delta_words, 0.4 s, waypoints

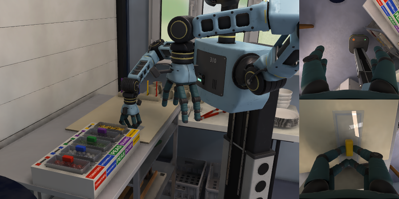R -88 581 1291, 0 100 0, 86 0 -51, 10, tips 18 -13 130, 19 14 131, -19 5 127, -19 -6 127. L 88 281 761, 0 100 0, -36 0 93, 112, tips 19 66 131, 19 -66 131, -19 -66 131, -19 66 131. Base. Camera 619, 0 32 95, 100 -1 0

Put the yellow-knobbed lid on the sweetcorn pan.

R up 12 close 10t500516493i500474487m500485492r500515492 B500500500
